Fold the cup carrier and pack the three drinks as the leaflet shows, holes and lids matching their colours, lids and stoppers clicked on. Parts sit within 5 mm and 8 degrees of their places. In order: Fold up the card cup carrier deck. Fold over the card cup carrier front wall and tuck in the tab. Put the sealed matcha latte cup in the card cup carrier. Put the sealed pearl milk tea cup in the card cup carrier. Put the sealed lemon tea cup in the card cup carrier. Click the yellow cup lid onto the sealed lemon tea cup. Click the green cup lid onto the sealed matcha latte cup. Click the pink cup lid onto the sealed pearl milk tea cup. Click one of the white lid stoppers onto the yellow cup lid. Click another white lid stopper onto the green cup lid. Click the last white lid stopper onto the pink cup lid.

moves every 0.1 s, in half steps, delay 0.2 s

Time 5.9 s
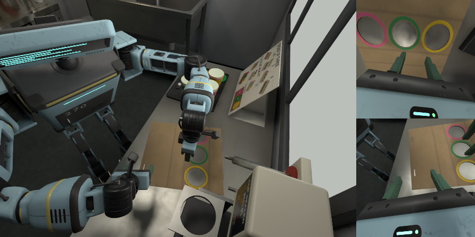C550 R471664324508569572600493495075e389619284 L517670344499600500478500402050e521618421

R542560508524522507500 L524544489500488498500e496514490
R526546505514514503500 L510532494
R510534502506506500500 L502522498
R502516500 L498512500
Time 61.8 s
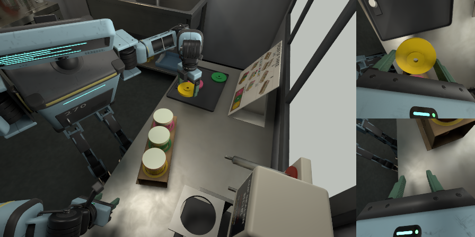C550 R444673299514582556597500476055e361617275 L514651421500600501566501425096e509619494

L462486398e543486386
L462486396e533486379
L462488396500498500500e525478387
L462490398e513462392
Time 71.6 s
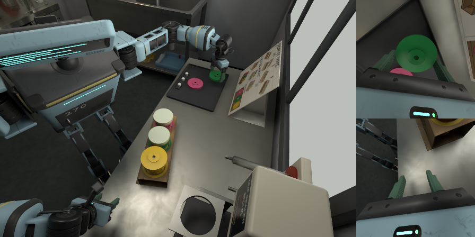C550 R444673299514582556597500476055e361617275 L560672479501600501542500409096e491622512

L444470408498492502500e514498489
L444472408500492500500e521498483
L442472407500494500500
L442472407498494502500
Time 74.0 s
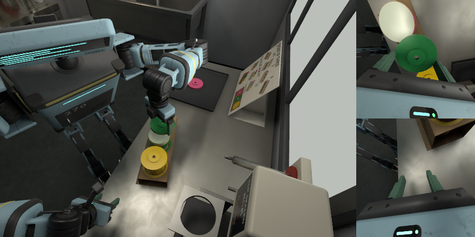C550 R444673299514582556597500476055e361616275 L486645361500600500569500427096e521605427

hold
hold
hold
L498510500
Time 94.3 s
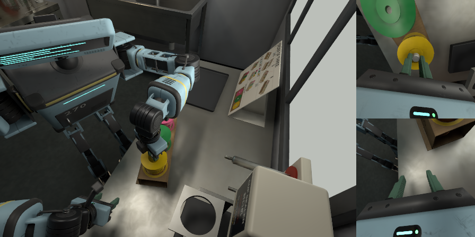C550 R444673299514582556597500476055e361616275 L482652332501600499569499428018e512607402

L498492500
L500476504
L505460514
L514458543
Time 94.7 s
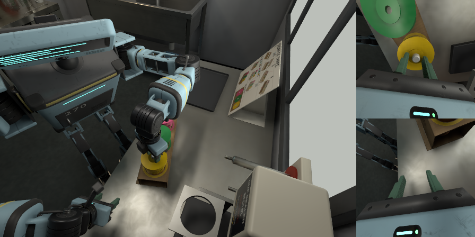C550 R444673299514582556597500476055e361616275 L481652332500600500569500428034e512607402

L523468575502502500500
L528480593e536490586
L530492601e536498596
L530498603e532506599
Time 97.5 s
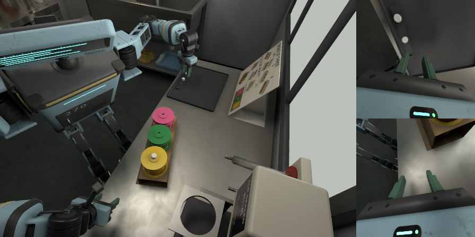C550 R444673299514582556597500476055e361616275 L514667476500600500563500423034e458622527

L494530510
L500516500
hold
L500500500
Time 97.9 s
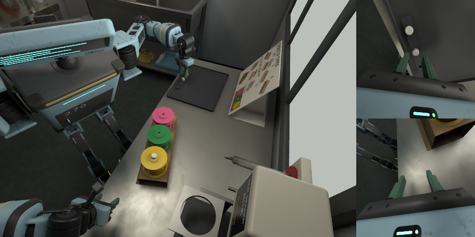C550 R444673299514582556597500476055e361616275 L512676484500600500563500422034e449623528

hold
L500502500
L502508502
L506516504
L504518504
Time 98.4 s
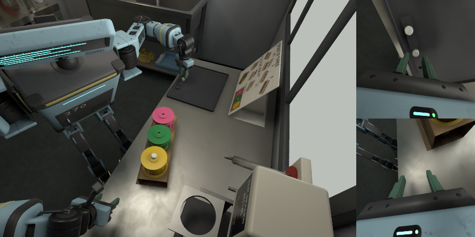C550 R444673299514582556597500476055e361616275 L512677484500600500563500422034e449623528

L500516502
L500516500
L500518500e500508500
L500512500
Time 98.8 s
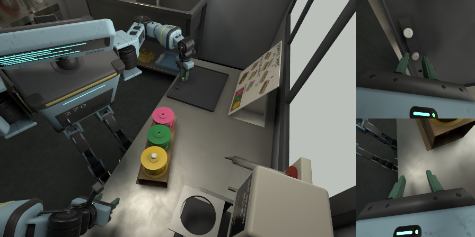C550 R444673299514582556597500476055e361616275 L512680484500600500563500422034e450623528

L500504500
hold
hold
L500500500500500500466
hold
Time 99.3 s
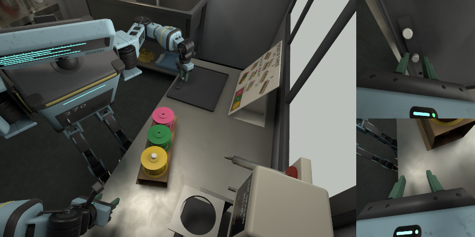C550 R444673299514582556597500476055e361616275 L512683484500600500563500422034e450624528

hold
hold
hold
hold
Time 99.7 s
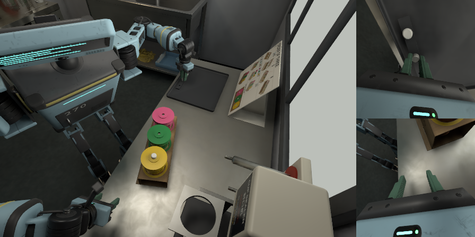C550 R444673299514582556597500476055e361616275 L512683484500600500563500422018e450624528

L502492500
L504474498
L511458482
L518446457e544496494
L515442431500498500500e565500489
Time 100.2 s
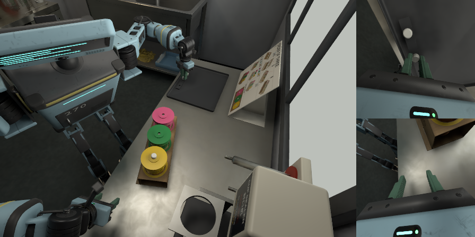C550 R444673299514582556597500476055e361616275 L513680484500600500563500422018e450623528

L504446414
L492450406498498500500
L486456401
L482460399500498500500
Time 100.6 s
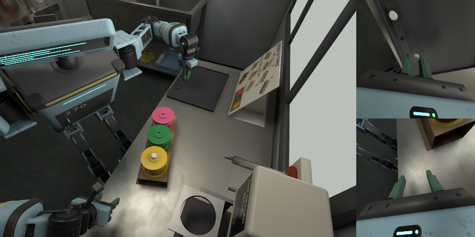C550 R444673299514582556597500476055e361616275 L515667468500600501564500423018e462622526

L480464397e596498456
L478466399498498502500e599502442
L476466399
L472468399498498500500
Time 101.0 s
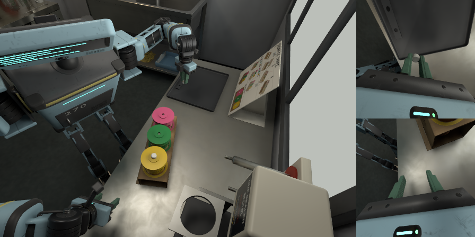C550 R444673299514582556597500476055e361616275 L511658447500600501565500424018e482620518

L472470399500496500500
L472472397
L470474397
L470474399500498500500e569486383
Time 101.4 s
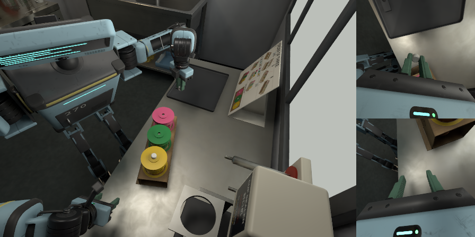C550 R444673299514582556597500476055e361616275 L505651425500600500566500425018e503619501

L470476399e557482380
L468478399498498500500e545482378
L466480398498498500500e533484379
Re500498500 L466480398e519470383
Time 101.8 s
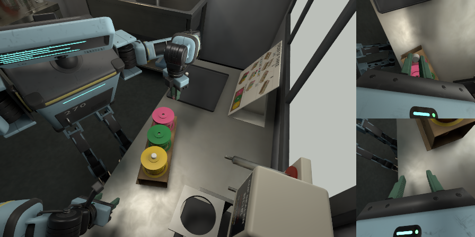C550 R444673299514582556597500477055e361616275 L499646402500600501567500426018e519616475

L468482399500498500500e507460388
L466486398e496454394
L466490398498498498500e488458397
L470498405e486470411
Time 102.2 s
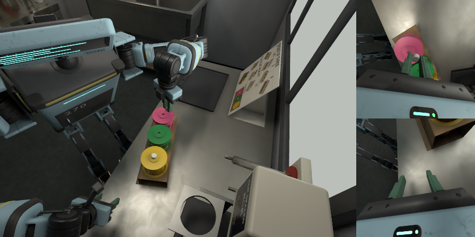C550 R444673299514582556597500476055e361616275 L492642380500600501568501427018e524610448

L473512417498498500500
L482520443
L493528474
L498524496
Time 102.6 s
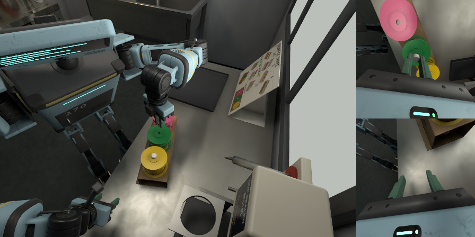C550 R444673299514582556597500476055e361616275 L485642361500600501569500428018e521604428

L500512502
hold
hold
L500508502
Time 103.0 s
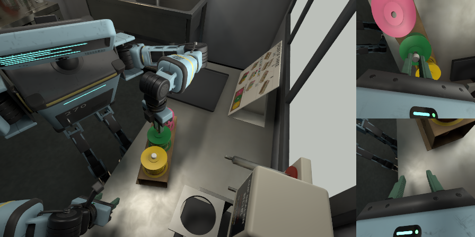C550 R444673299514582556597500476055e361616275 L485646359500600500569500428018e521606425

L500516504
L500520502
L502520500
L502520500
L500520502
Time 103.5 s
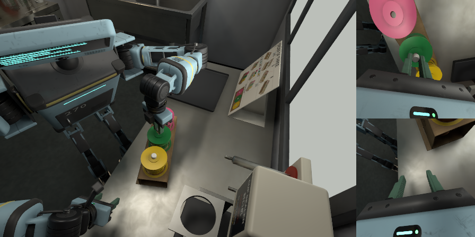C550 R444673299514582556597500476055e361616275 L485649359500600500569500428018e521607425

L500520500
L500522500
L500524500
hold
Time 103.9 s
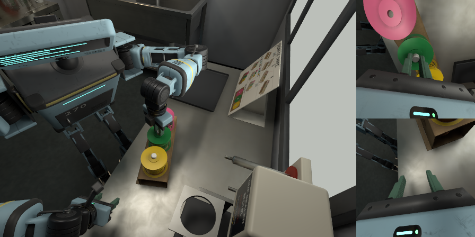C550 R444673299514582556597500476055e361616275 L485652359500600499569499428018e522609425

L500522502
hold
L500520502502500500515
L500512502
L500504500
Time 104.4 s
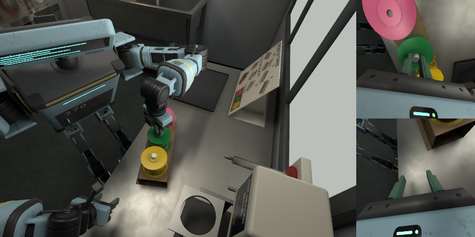C550 R444673299514582556597500476055e361616275 L485652359500600499569499428018e522609425

L498496500
L500492502
L502480506
L507466516
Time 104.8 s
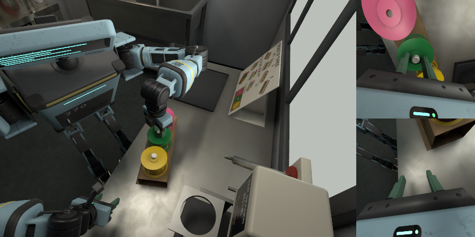C550 R444673299514582556597500476055e361616275 L485652359500600500569500428033e522610425

L518468547e508482552
L527478577500502502500
L532490593
L534498600502502500500
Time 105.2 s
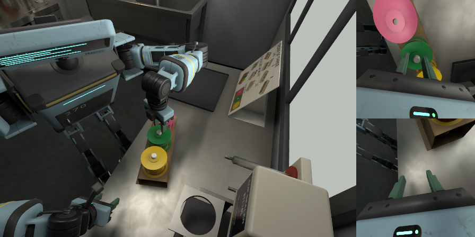C550 R444673299514582556597500476055e361616275 L487647364500600500569499428033e522607431

L534502602502502500500
L534504602
L536508602500502500500
L534510602
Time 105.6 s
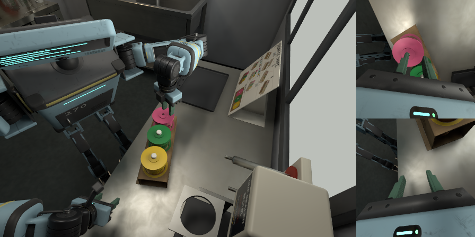C550 R444673299514582556597500476055e361616275 L494646386500600500568500427033e524610454

L534510602502502500500
L532510601
L532512601502502500500
L532514601
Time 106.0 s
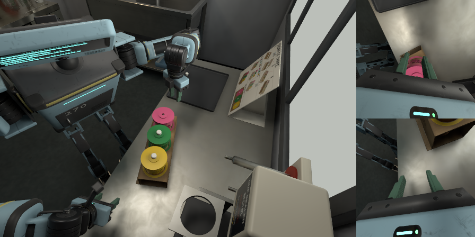C550 R444673299514582556597500476055e361616275 L501648408500600499567499426033e517615480

L532516601500502500500
L532516601e418524587
L530518601502502500500e419526573
L530520601e411510564
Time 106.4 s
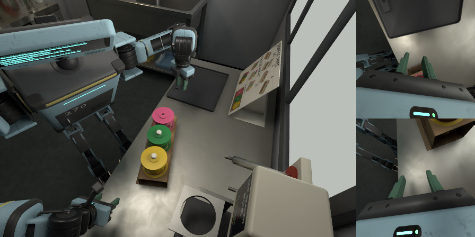C550 R444673299514582556597500476055e361616275 L507651427500600500566500425033e501620503

L528522601500502500500e403486560
L526522601e402468552
L526522601e408462540
L524524603502502500500e419474531
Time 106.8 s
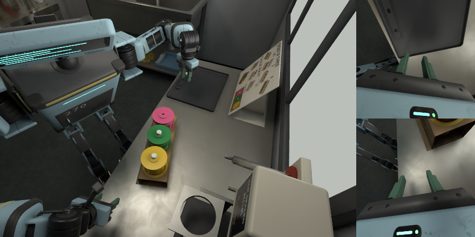C550 R444673299514582556597500476055e361616275 L514655452500600499565500424033e481622518

L522528603
L518532601502502498500
L512538599e441508514
L504542594500502500500e450514510
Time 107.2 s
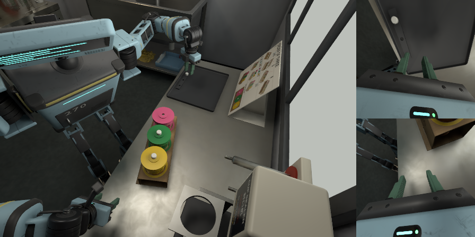C550 R444673299514582556597500476055e361616275 L519661474499600500564500423033e463616525

L493546578500502500500
L484548557
L487542531502502500500
L496530510
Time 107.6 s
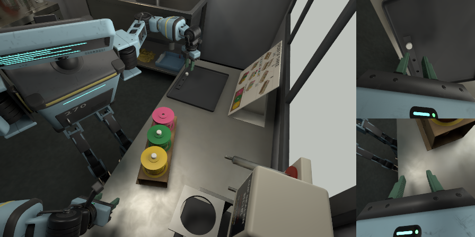C550 R444673299514582556597500476055e361616275 L520670494500600499563500423033e451618528

L500516500
hold
hold
hold
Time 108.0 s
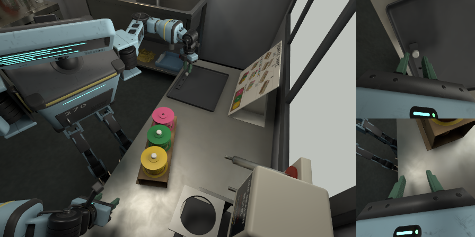C550 R444673299514582556597500476055e361616275 L518676498500600500563500422033e448619528

L500514498e500510500
L500528498e502514500
L502530498
L502524498
hold
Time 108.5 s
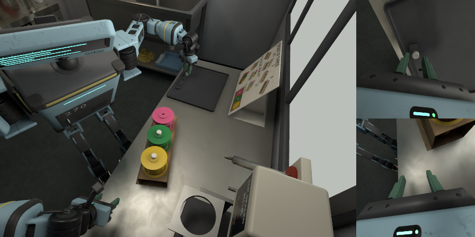C550 R444673299514582556597500476055e361616275 L518679498500600500563500422033e448620528

L498502500
hold
L500500500
L502500500500500500466
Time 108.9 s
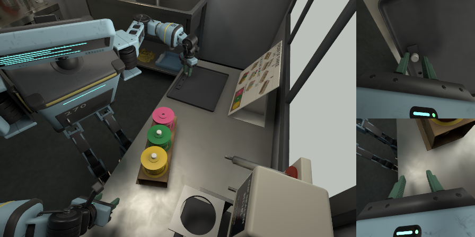C550 R444673299514582556597500476055e361616275 L518683498500600500563500422033e449621528

hold
hold
hold
L500498500
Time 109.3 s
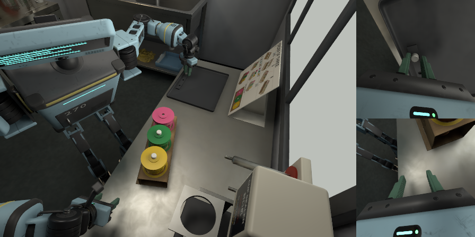C550 R444673299514582556597500476055e361616275 L518683498500600500563500422020e449621528

L502484498
L506468490
L514456465e522496499
L515450439500498500500e538494496
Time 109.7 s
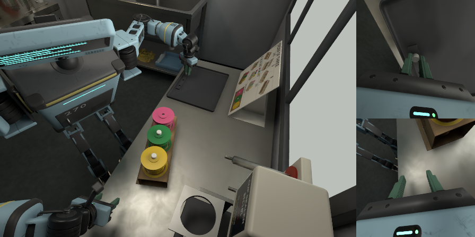C550 R444673299514582556597500476055e361616275 L518682498500600500563500422018e449620528

L505450418e544494494
L492452408500498500500e548496490
L484454401498498500500e548494490
L478458401498498500500e557494484
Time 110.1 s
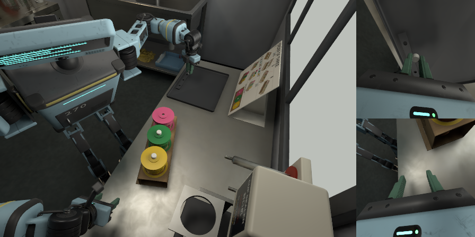C550 R444673299514582556597500476055e361616275 L521671486500600500563500423018e456619527

L476462401498498500500e565496479
L474462401498496502500e573496473
L470464401e582502465
L468466401500498500500
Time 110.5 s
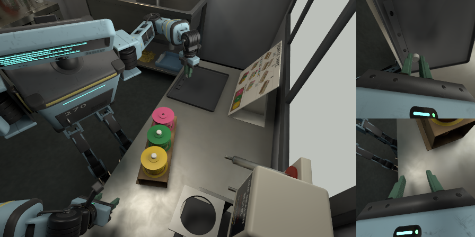C550 R444673299514582556597500476055e361616275 L516661464501600500565500424018e469618524

L468466401500498500500
L466468400
L464470400498498502500
L464470400
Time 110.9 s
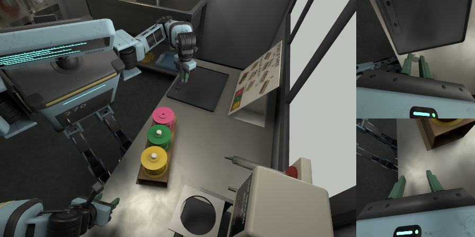C550 R444673299514582556597500476055e361616275 L509654443500600500566500425018e488618514

L462472402500498500500
L462474400500496500500
L462476400e571496373
L460476400500498500500e557488372
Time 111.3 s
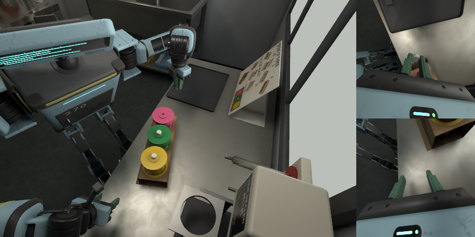C550 R444673299514582556597500476055e361616275 L502647422500600500567500426018e510619493

L460480400500498500500e541476374
Re500498500 L460486402e525462387
L464498414498498500500e510460408
L471512431e503478424
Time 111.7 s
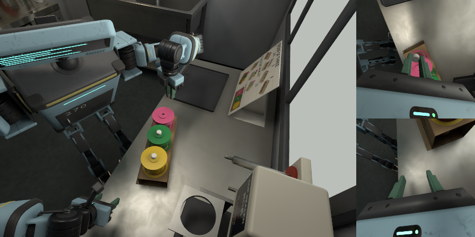C550 R444673299514582556597500476055e361616275 L494642400500600500568500427018e522616464

L484522459
L497526486
L500520500
hold
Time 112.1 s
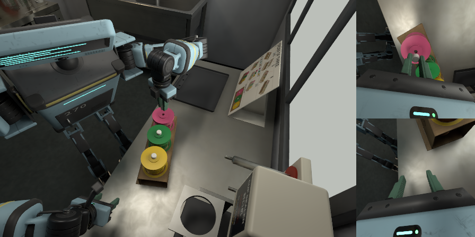C550 R444673299514582556597500476055e361616275 L487644385500600500569500428018e524611448

hold
hold
L500508502
L500518504
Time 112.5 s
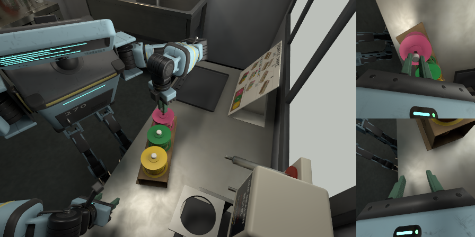C550 R444673299514582556597500476055e361616275 L487646385500600500569500428018e524613449

L500520502
L500518500
L500520500
L500520500
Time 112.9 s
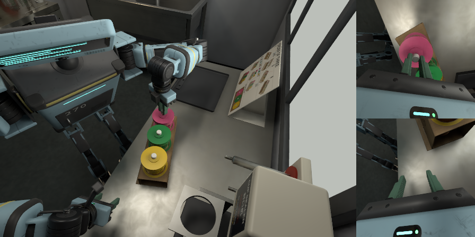C550 R444673299514582556597500476055e361616275 L487649385500600500569500428018e524614449

L500520502
L500522502502500500500
L500524502
hold
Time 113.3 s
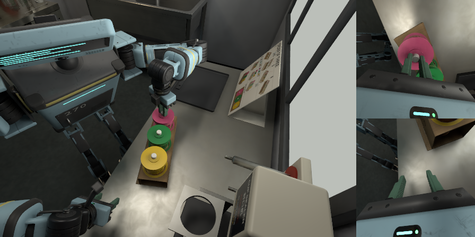C550 R444673299514582556597500476055e361616275 L487652385500600499569499428018e525616450

hold
hold
L500512502502500500540
L500504502502500500540
L500502500500500500540
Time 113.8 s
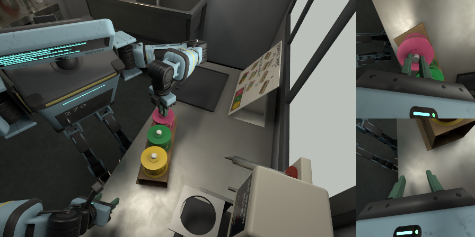C550 R444673299514582556597500476055e361616275 L488652385501600499569499428018e525616450

L500496500500500500533
L500478500
L500458496
Re500502500 L499448486500508500500e497470482
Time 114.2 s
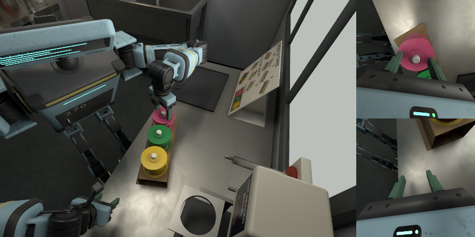C550 R444673299514582556597500476055e361616275 L487653385500600500569500428065e525616449

L497446476500518500500e495460472
L495452468500528500500e493454470
L496458464500532500500e491454468
L496462460500534500500e489456466
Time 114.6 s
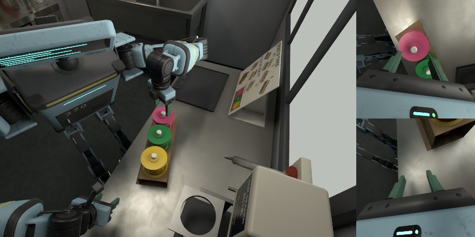C550 R444673299514582556597500476055e361617275 L487643382500600500564500423070e524610446

L496464460500534500500e487458465
L497468466500530500500e487462473
L497474472500524500500e491474480
L499486484
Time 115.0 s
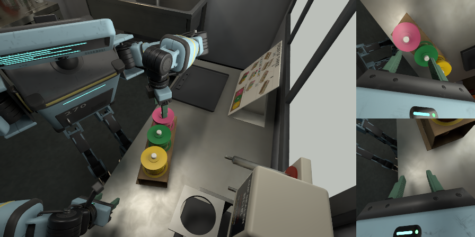C550 R444673299514582556597500476055e361616275 L486634374500600500543500410070e522600438

hold
hold
hold
hold
